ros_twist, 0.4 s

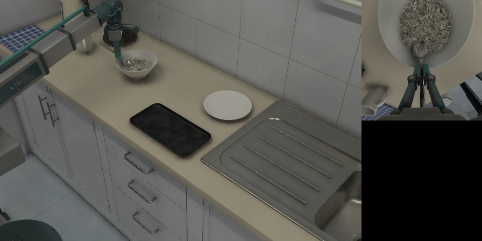R 755 68 114, 0 0 -100, -71 -70 0, 5. Base. Camera -259 -1325 1131, 55 54 -64, 69 -72 -2

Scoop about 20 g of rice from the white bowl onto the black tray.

twist: {linear: {x: 0.036, y: -0.037, z: -0.049}, angular: {x: -0.13, y: -0.12, z: 0.00}}
gripper: {position: 0.000}
cmd_vel: {linear: {x: 0.000, y: 0.000}, angular: {z: 0.000}}
